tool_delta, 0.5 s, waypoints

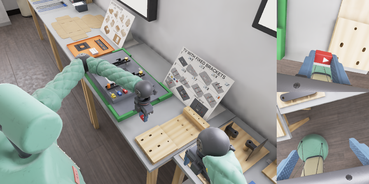R 211 730 333, 0 100 0, 54 0 -84, 110. L 28 902 738, 0 100 -1, 54 -1 -84, 33. Camera 1019, 0 69 72, 100 0 0

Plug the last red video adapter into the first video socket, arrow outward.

R500499500 L559307499500500500490
